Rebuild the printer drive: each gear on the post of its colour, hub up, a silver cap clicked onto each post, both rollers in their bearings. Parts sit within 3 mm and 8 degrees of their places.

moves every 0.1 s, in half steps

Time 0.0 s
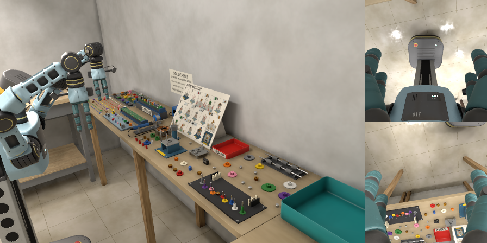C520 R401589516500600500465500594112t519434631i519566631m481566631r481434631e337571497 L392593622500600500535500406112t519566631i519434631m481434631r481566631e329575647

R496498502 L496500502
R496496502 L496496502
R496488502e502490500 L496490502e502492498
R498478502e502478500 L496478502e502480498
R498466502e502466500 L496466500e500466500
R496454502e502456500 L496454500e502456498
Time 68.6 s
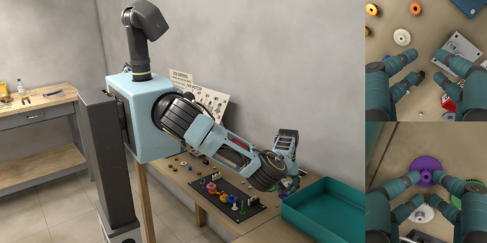C520 R586672505500600500408500540012t519486630i519514631m481510629r481490629e548609439 L496654589500600499540500592020t518518631i519482631m481482631r481518631e431570618

hold
hold
hold
R498480499
R496464499500498500500t500503499m500501500r500499500
R476454504500488500500i500495498
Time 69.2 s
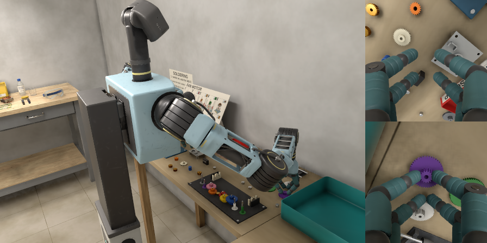C520 R586670505500600500408500540011t519487631i519514631m481508629r481492629e548608439 L496654589500600499540500592020t518518631i519482631m481482631r481518631e431570618

R450458512500476500500m500502500r500498500
R427470519500464500500i500495499m500501500r500499500
R411480522500456500500i500494498m500499500r500501500
R405486524500452500500t500504499
R403490526500450503500i500493498
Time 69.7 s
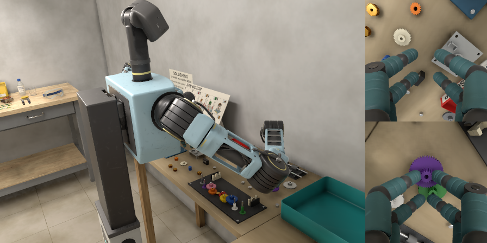C520 R572664509501600500401501516012t519487631i519514631m481509629r481491629e548609436 L496654589500600499540500592020t518518631i519482631m481482631r481518631e431570618

R403490526500450503500
R401490526500450503500
R401490526500450500500i500495498m500501500r500499500
R402490524500450500500t500502499i500496499m500502501r500498501
R402490524500450500500i500497499m500503501r500497501
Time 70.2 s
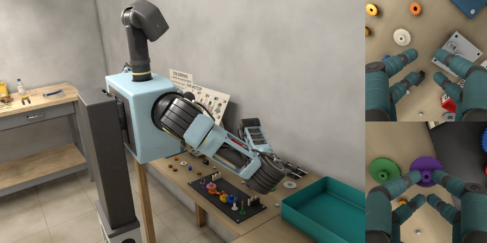C520 R552662515501600500402501480012t519487631i519514631m481509629r481491629e547610439 L496654589500600499540500592020t518518631i519482631m481482631r481518631e431570618

R403490526500450503500m500503501r500497501
R403490526499450502500
R403490526499450502500t500503499i500495498m500499500r500501500
R402490524500450500500t500504499i500493498m500497499r500503499
R402490524502452501500
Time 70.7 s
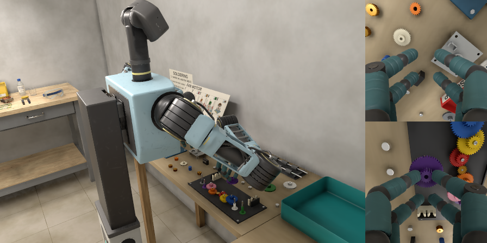C520 R532660521501600499415500447012t519486631i519514631m481510630r481490630e546612446 L496654589500600499540500592020t518518631i519482631m481482631r481518631e431570618

R402490524502452501500t500505499m500497499r500503499
R402490524500450503500t500504499m500499500r500501500
R402490524499450502500t500503499i500495498m500501500r500499500e494494562
R403490526500450500500i500496499m500502501r500498501e494488566
R406490522500452500500t500502499m500503501r500497501e491488567
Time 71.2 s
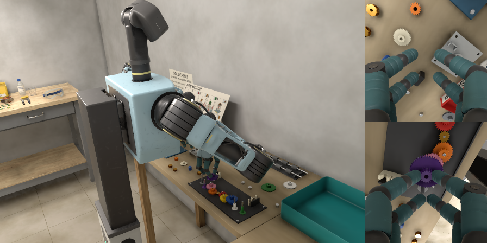C520 R514658526500600500436500423011t519487631i519514631m481508629r481492629e544613458 L496654589500600499540500592020t518518631i519482631m481482631r481518631e432570618

R411492522502454501500i500497499m500503501
R431500517500464503500r500498501
R453508511502476501500t500501500i500497499 L498498496
R475510503r500498500
Rm500501500r500499500
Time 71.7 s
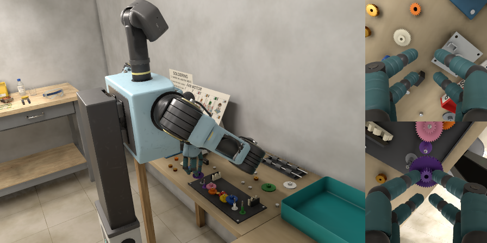C520 R499658530500600500459500409012t519486631i519515632m481511630r481489631e541612467 L496654589500600499540500592020t518518631i519482631m481482631r481518631e432570618

hold
hold
R515500491
R528500487t500502499
R536500483
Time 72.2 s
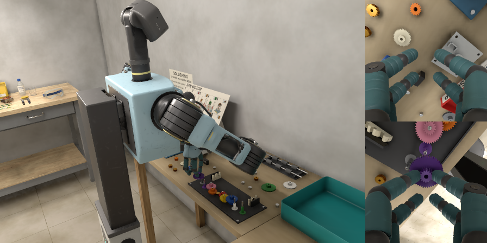C520 R500659530500600500460500408013t519486632i519515632m481512630r481488631e541612466 L496654589500600499540500592020t518518631i519482631m481482631r481518631e431570618

R534502483
R523506487t500503499i500495498m500498499r500501499
R512510491t500504499i500494498m500497499r500503499
R502514497i500493498m500496499r500504499
R500516497t500505498i500493497r500504499
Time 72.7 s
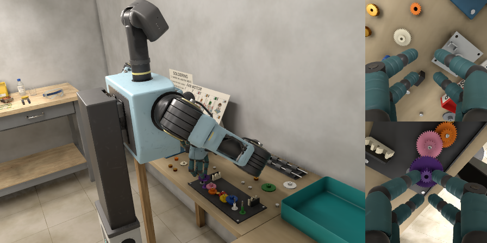C520 R504660528500600500460500408012t519487631i519514631m481510630r481490630e543611462 L496654589500600499540500592020t518518631i519482631m481482631r481518631e431570618

R500518497t500504498r500502499
R500522497t500503499i500495498m500501500r500499500
R500526497i500496499m500502501r500498501
R500528497i500495499
R500522497500498500500i500495498m500501500r500499500
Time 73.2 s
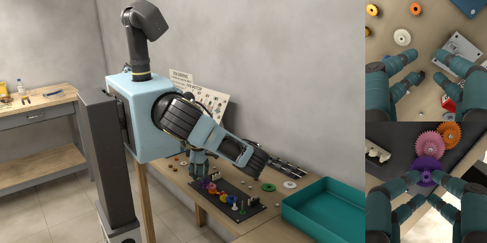C520 R505665528500600500460500408012t519486631i519514631m481509630r481491630e543612461 L496654589500600499540500592020t518518631i519482631m481482631r481518631e431570618

R500512497i500495498
Rt500502499i500496498m500501500r500499500
Ri500496499
Rt500503499i500495498m500499500r500501500
Rt500505499i500493498m500497499r500502499
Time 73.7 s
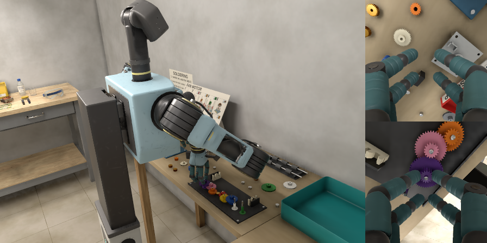C520 R505667528500600500461500408012t519486631i519514631m481510630r481490630e542613461 L496654589500600499540500592020t518518631i519482631m481482631r481518631e431570618

Rt500502500i500496499m500499500r500501500
Rt500499500i500501500m500501500r500499500
Rt500497500i500502500m500504501r500497501
Rt500496500i500504500m500506501r500494501
Rm500505500r500495500
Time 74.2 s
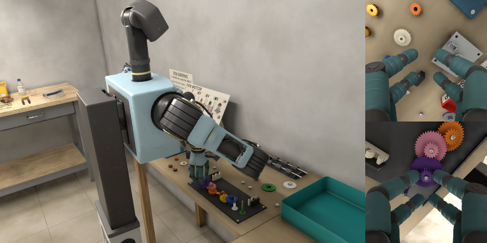C520 R505667528500600500461500408015t519484631i519516631m481511630r481490630e542613461 L496654589500600499540500592020t518518631i519482631m481482631r481518631e431570618

Rm500505500r500495500
Rm500504501r500496501
Rr500496501
R500490497m500503501
R500472497
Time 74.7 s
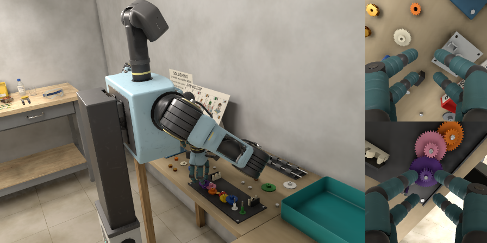C520 R505666528500600500461500408020t519482632i519518631m481517631r481482631e542613461 L496654589500600499540500592020t518518631i519482631m481482631r481518631e431570618

R505450497
R515426497
R542428495
R581452490
R614478488
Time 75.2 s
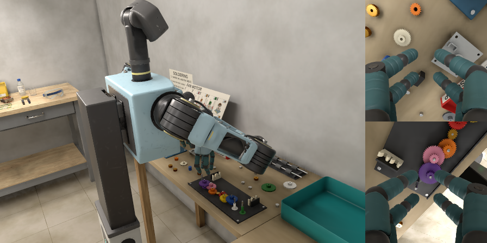C520 R513655527500600500461500408020t519482632i519519631m481518631r481482631e547608460 L496654589500600499540500592020t518518631i519482631m481482631r481518631e431570618

R631492486
R636498485
R636498485
R636498485
R636498485
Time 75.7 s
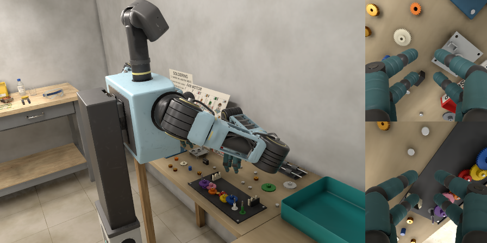C520 R541654525499600500461500408020t519482632i519519631m481518631r481482631e553601450 L496654589500600499540500592020t518518631i519482631m481482631r481518631e431570618

R636498485
R636498485
R636498485
R636498485
R634502486
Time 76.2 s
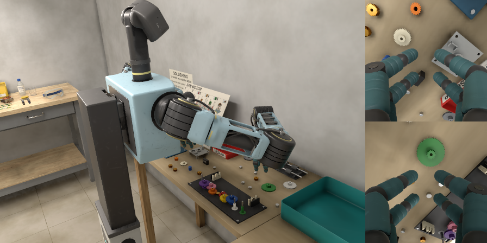C520 R570654522499600500461499408020t519482632i519519631m481518631r481482631e556596447 L496654589500600500540500592020t518518631i519482631m481482631r481518631e431570618

R631508486
R612524487
R584542490
R555556492
R527558495
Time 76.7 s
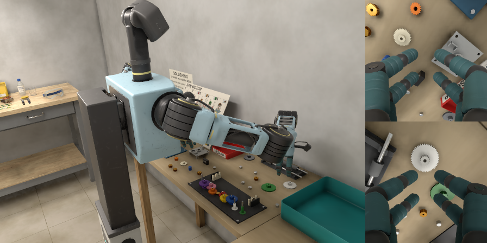C520 R590661520499600500461500408020t519482632i519519631m481518631r481482631e556594452 L496654589500600500540500592020t518518631i519482631m481482631r481518631e431570618

R511548496
R501528498
hold
hold
hold
hold
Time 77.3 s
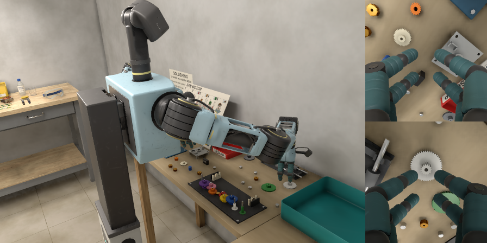C520 R591666520500600500461500408020t519482632i519519631m481518631r481482631e555596454 L496654589500600499540500592020t518518631i519482631m481482631r481518631e431570618

R497514498
R497528498
R497536498
R498530499
R498520499
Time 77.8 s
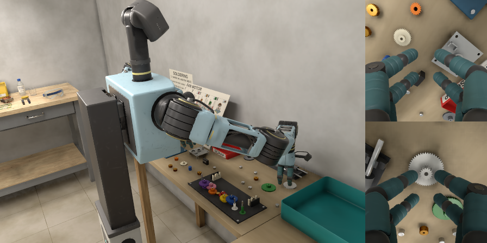C520 R590671520500600500461500408020t519482632i519519631m481518631r481482631e554598455 L496654589500600499540500592020t518518631i519482631m481482631r481518631e431570618

hold
hold
Rt500505500i500495500m500495500r500504500
hold
Ri500495500r500504500
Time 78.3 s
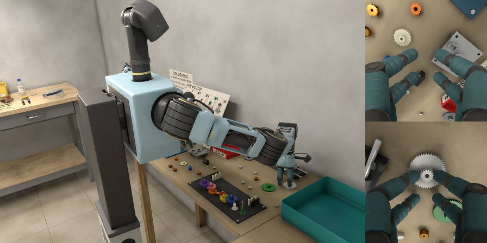C520 R590672520500600500461500408016t519484631i519517631m481517631r481483631e554599455 L496654589500600499540500592020t518518631i519482631m481482631r481518631e431570618

Rt500503499i500496499m500496499r500503499
Rt500504498i500494497m500495498r500505498
Rr500504498
Rt500505498i500493497m500495498r500505498
Ri500493498r500503499
hold
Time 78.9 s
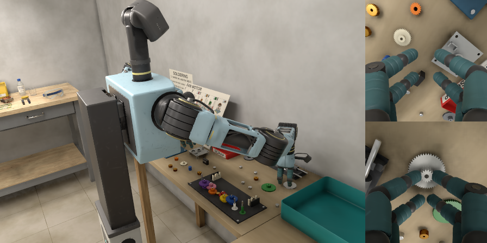C520 R590672520500600500461500408011t519487631i519514631m481508629r481491629e554599455 L496654589500600499540500592020t518518631i519482631m481482631r481518631e431570618

hold
R500482497
R495466496
R474454487
R446454475
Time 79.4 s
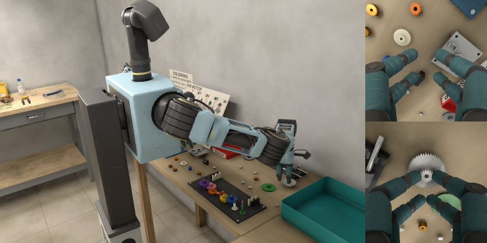C520 R588667520500600500461500408011t519487631i519514631m481508629r481491628e555597453 L496654589500600499540500592020t518518631i519482631m481482631r481518631e431570618

R416462461
R395472453e496510421
R383478448
R377480449
R377482449
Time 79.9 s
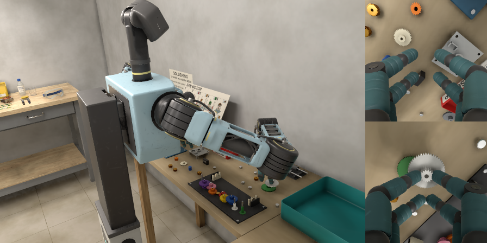C520 R567662511501600501461501408011t519487631i519514631m481508629r481491628e554598436 L496654589500600499540500592020t518518631i519482631m481482631r481518631e431570618

R376482448
R376482448
R376482448
R376482448
R377482449
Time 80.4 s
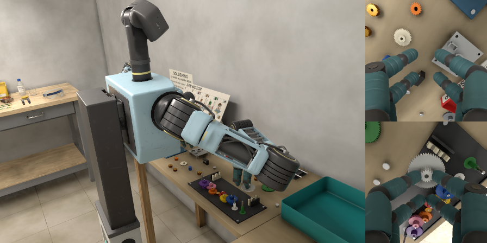C520 R544658501501600501461501408011t519487631i519514631m481508629r481491628e551599425 L496654589500600499540500592020t518518631i519482631m481482631r481518631e431570618

R382484450
R391486454
R414496463
R440504476
R466508486
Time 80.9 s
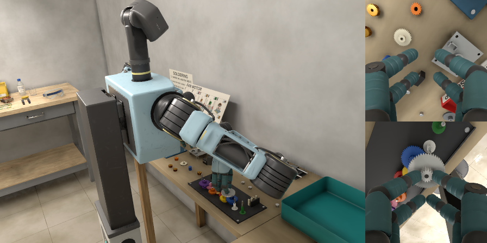C520 R523657493501600500461501408011t519487631i519514631m481508629r481491628e548602420 L496654589500600499540500592020t518518631i519482631m481482631r481518631e431570618

hold
hold
hold
hold
R515502491
R530502485
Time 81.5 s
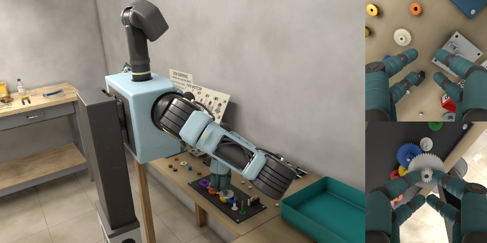C520 R523657492500600500461500408011t519487631i519514631m481508629r481491628e547602420 L496654589500600499540500592020t518518631i519482631m481482631r481518631e431570618

R539504480
R536506480
R526508487
R513512493
R502514497
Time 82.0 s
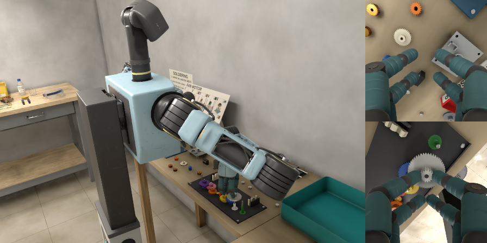C520 R529659489500600500461500408011t519487631i519514631m481508629r481491628e547599415 L496654589500600500540500592020t518518631i519482631m481482631r481518631e431570618

R500514497
R498518499
R498522499
R498528499
R498530499
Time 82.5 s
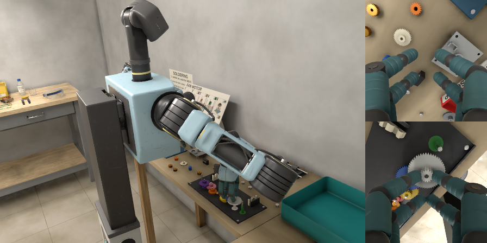C520 R529664489500600500461500408011t519487631i519514631m481508629r481491628e546600415 L496654589500600499540500592020t518518631i519482631m481482631r481518631e431570618

R498522499
hold
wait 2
Rt500503499i500494498
Rt500501500i500498499
Rt500499500i500501500m500501500r500499500
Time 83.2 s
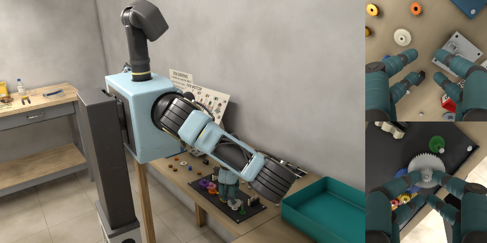C520 R529666489500600500461500408011t519487631i519514631m481508629r481491628e546601415 L496654589500600499540500592020t518518631i519482631m481482631r481518631e431570618

Rt500497500i500504500m500504500r500496500
Rt500496500i500504500
hold
Rm500502500
Ri500502500
R500496497t500499500
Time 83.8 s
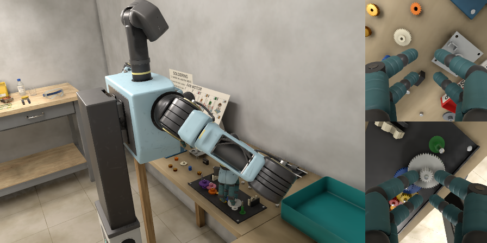C520 R529666489500600500461500408019t519483631i519519631m481512629r481488628e546601415 L496654589500600499540500592020t518518631i519482631m481482631r481518631e431570618

R500482497
R502462501i500499500m500502501r500498501
R519450515i500499500m500504501r500496501
R539448531500498500500t500499500m500505502r500495502
R570462553500496500500m500505502
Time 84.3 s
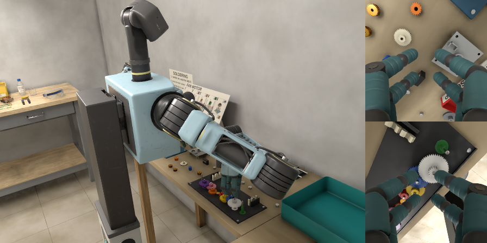C520 R533658492500600500461500408020t519482631i519518631m481516630r481484630e548599417 L496654589500600500540500592020t518518631i519482631m481482631r481518631e431570618

R594478569500494500500
R608492580500494500500r500498501
R612496584500492500500
R612498584501492498500
R609502581501492498500
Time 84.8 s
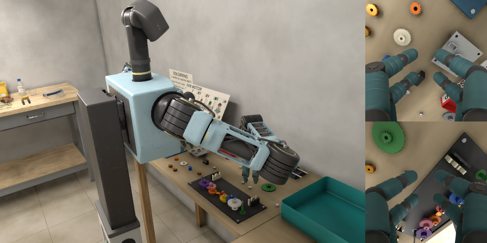C520 R556656509499600499466499406021t519481631i519518631m481518631r481482631e553599431 L496654589500600500540500592020t518518631i519482631m481482631r481518631e431570618

R595518570
R576538555502496497500
R548550533
R525552517502498497500
R509538505
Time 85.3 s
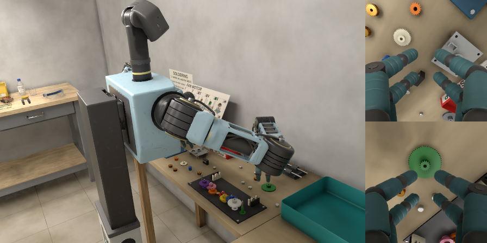C520 R568664519499600500468499405021t519481631i519518631m481518631r481482631e554600444 L496654589500600499540500592020t518518631i519482631m481482631r481518631e431570618

hold
R500508497
hold
hold
hold
R500514497
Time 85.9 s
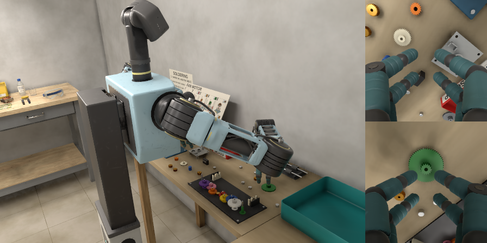C520 R568666519500600500468500405021t519481631i519518631m481518631r481482631e553601444 L496654589500600499540500592020t518518631i519482631m481482631r481518631e431570618

R500528497
R498534499
R498532499
R498520499
hold
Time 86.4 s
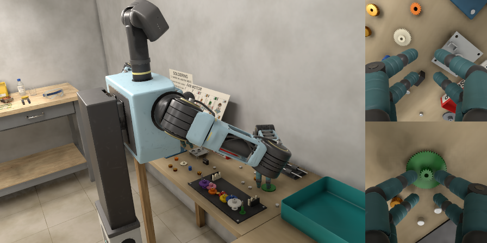C520 R568672519500600500468500405021t519481631i519518631m481518631r481482631e552603445 L496654589500600499540500592020t518518631i519482631m481482631r481518631e431570618

hold
Rt500504500i500496500m500495500r500505500
hold
Rt500504500i500496500
Rm500497499r500503499
Rt500504499i500494498m500494498r500506498
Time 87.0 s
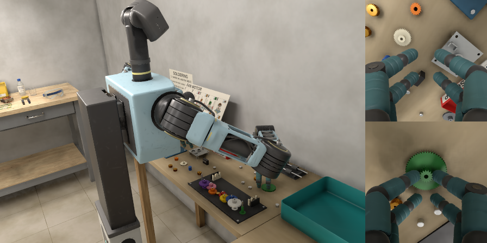C520 R568672519500600500468500405014t519485631i519515631m481513631r481487631e552603445 L496654589500600499540500592020t518518631i519482631m481482631r481518631e431570618

hold
Rt500504499i500493498m500495498r500505498
hold
Rm500498499
hold
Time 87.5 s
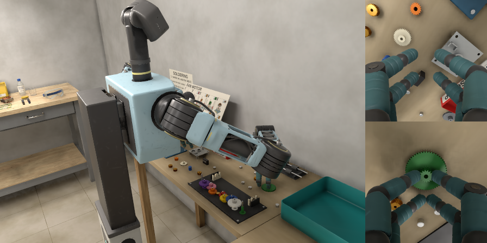C520 R568672519500600500468500405011t519486631i519514631m481508629r481492629e552603445 L496654589500600499540500592020t518518631i519482631m481482631r481518631e431570618

Rr500501500
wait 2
R500480497
R498464496500502500500
R492454491500512500500
R484458485500524500500
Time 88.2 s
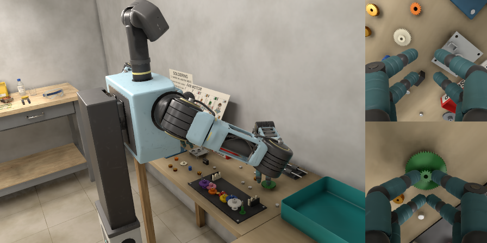C520 R568667518500600500465500406011t519486631i519514631m481507629r481492629e553601444 L496654589500600499540500592020t518518631i519482631m481482631r481518631e431570618

R479468478500536500500
R475478473500544500500
R472484470499548502500
R471486469499548502500
R471486469500548500500
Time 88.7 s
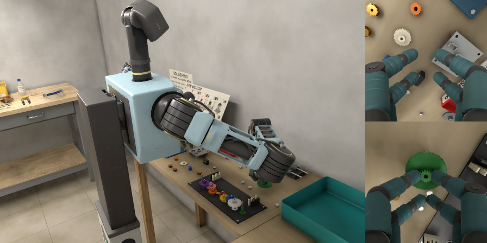C520 R563663513500600500440500420011t519486631i519514631m481507629r481492629e553601438 L496654589500600499540500592020t518518631i519482631m481482631r481518631e431570618

R472486470500550500500
R472488470500550500500
R472488470499550502500
R472488468499550502500
R471486469500550500500
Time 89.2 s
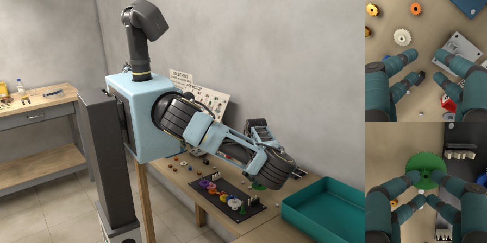C520 R558660508500600500416500446011t519486631i519514631m481507629r481492629e551602431 L496654589500600499540500592020t518518631i519482631m481482631r481518631e431570618

R471486469500550500500
R472486470500548500500
R472486471499548502500
R472488470499548502500
R472488471500550500500
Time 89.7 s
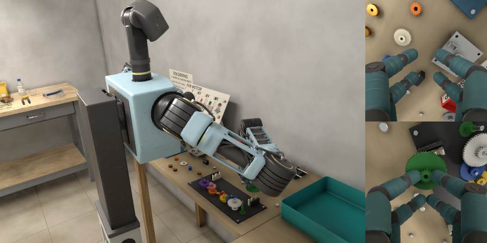C520 R552657501500600500402500482011t519486631i519514631m481507629r481492629e549603425 L496654589500600499540500592020t518518631i519482631m481482631r481518631e431570618

R472488470500550500500
R472486470500550500500
R472486471500550500500e493496474
R472488471500548500500
R474490472499544502500
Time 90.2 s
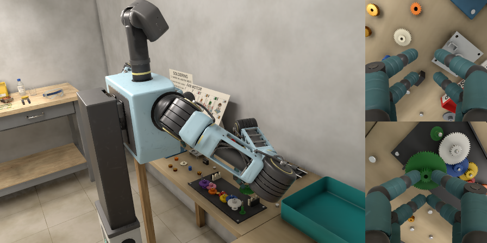C520 R547655496501600500401501515011t519486631i519514631m481507629r481492629e547603419 L496654589500600499540500592020t518518631i519482631m481482631r481518631e431570618

R479500478499534502500
R484506485499524502500
R492508491500514500500
hold
hold
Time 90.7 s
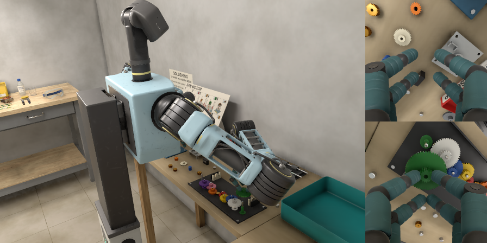C520 R544656493500600500405500532011t519486631i519514631m481507629r481492629e545603417 L496654589500600499540500592020t518518631i519482631m481482631r481518631e431570618

R498500499
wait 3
R492500481
R487502464
R483504454
R483504454
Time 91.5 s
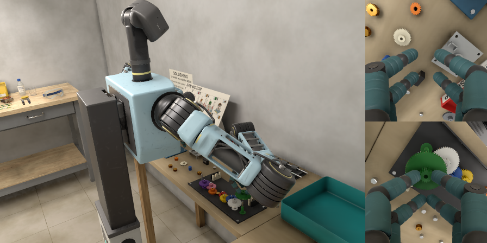C520 R543656490501600500405501532011t519486631i519514631m481507629r481492629e544602412 L496654589500600499540500592020t518518631i519482631m481482631r481518631e431570618

R488508467
R494510482
R497514495
R498514499
R498518499
